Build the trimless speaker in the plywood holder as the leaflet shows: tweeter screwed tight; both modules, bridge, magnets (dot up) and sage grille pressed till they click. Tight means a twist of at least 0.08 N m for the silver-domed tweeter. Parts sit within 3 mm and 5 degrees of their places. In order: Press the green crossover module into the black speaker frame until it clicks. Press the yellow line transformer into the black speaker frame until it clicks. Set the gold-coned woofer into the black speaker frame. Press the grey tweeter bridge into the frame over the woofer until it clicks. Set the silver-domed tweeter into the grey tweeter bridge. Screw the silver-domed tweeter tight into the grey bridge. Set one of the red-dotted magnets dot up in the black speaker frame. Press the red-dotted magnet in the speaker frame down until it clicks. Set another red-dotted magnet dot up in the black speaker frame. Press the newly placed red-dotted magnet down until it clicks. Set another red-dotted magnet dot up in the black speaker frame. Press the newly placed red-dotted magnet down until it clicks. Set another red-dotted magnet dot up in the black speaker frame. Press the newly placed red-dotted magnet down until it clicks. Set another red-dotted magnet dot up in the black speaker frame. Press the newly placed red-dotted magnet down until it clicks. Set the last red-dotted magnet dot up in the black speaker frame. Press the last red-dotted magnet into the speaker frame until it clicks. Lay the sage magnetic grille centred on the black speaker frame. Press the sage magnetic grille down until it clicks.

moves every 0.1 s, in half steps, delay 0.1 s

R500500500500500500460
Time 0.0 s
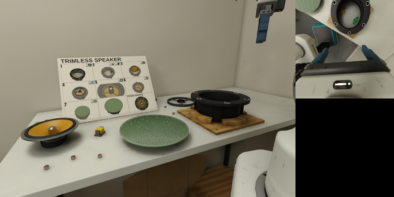C515 R593490387500600501553499585110e563408303

R489502501500500500460
R470508502501502502460
R441514504501504502460
R417518505501506502466
R395524506502508504500
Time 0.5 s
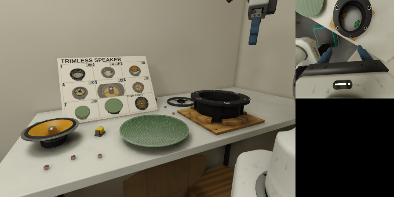C515 R585493387499600501554500584079e561407302

R379528507503510505500
R370530507503510505500
R367530509503510505500
R365532510503510505500
R367532509505510504500
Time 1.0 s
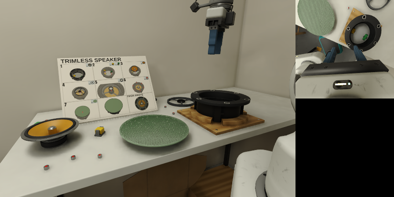C515 R554500389496600503561500579058e556407301

R367532509505510504500
R366530507503510505500
R365532510503510505500
R365532510503510505500
R370532510506510506500
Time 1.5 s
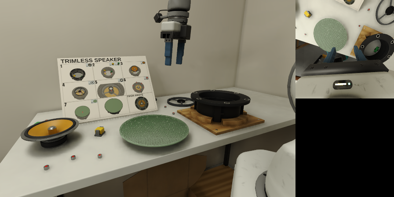C515 R519508391494600507568499573058e549409307

R376528509506510506500
R393524507503508505500
R413520507502506504500
R442514506502506504500
R468508503
